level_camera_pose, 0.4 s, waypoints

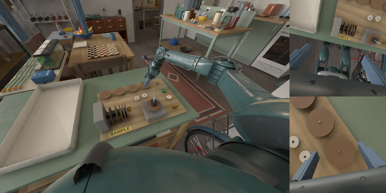R 6 421 551, -46 89 0, 2 1 100, 85. L -196 60 254, 0 100 0, 93 0 37, 110. Base. Head -22 46. Camera 483, 0 72 69, 100 0 0
R501605388454589500502501600085 L451515314500600500593500537110 B500500500 E500500

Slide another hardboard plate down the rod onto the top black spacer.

R503613388454589500502501600076
